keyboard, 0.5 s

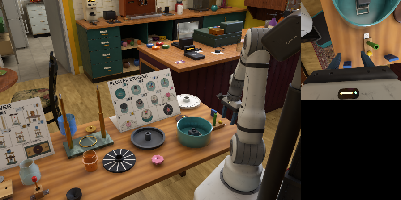R 410 713 1090, -9 100 -4, -42 0 91, 62. Base. Camera 818, -1 48 88, 100 1 0

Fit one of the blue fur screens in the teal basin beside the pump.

> d72 f24 w9 i2 e1 l4
